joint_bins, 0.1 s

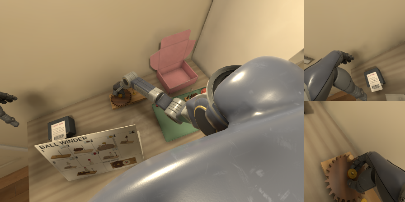R joints 12 28 -33 57 26 -50 -8, 569 -91 64, -11 8 -99, 93 36 -7, 29, tips 15 25 124, 24 69 126, 6 69 125, -10 40 66, -22 40 59. L joints 53 53 -48 107 40 -99 18, 508 289 390, 0 0 -100, -100 0 0, 96, tips 15 12 123, 21 -106 124, 4 -106 125, -13 -107 122, -28 -104 102. Torso joints 734. Base. Head -33 62. Camera 88 -34 796, 39 -26 -88, -55 -84 0

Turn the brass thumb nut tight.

128 128 128 128 128 128 128 59 127 129 128 128 129 128 128 127 128 128 128 128 128 128 128 128 128 128 128 128 128 128 255 128 128 128 128 128 128 128 128 128 128 128 128 128 128 128 128 128 128 128 128 128
